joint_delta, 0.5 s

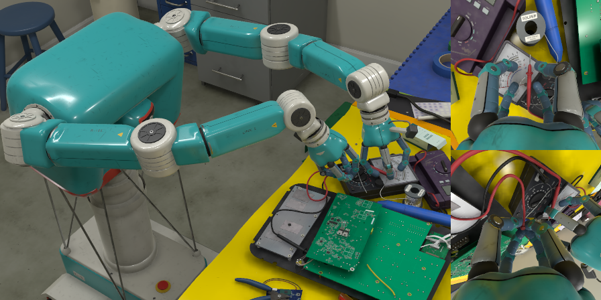R joints 109 9 -63 37 75 -66 26, 683 94 76, 47 31 -83, 76 34 56, 8, tips 0 -15 121, 4 0 123, 0 6 121, -6 0 120. L joints 105 29 -71 31 -95 77 -31, 741 174 55, 35 -6 -93, 51 -83 25, 41, tips 0 27 123, 26 0 123, 0 -27 123, -27 0 123. Torso joints 198. Camera 1093 -871 1010, -47 61 -64, 82 57 -6

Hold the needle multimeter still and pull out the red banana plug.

R505490516500531469297492t500511494i477500482m500481487r516500489 L488495501494503490496523t500501500i500500500m500476504r500500500 T499
